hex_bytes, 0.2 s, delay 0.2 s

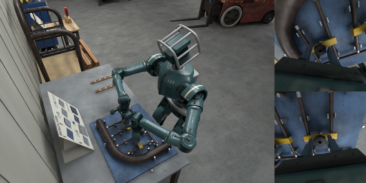R -96 1027 832, 0 100 0, -59 1 81, 48. L -13 1026 683, 0 100 0, 14 0 99, 49. Base. Camera 1100, -1 67 75, 100 1 0

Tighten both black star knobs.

8007FF8007F57FF2B78F38008008007FC8032AB8E3800800800
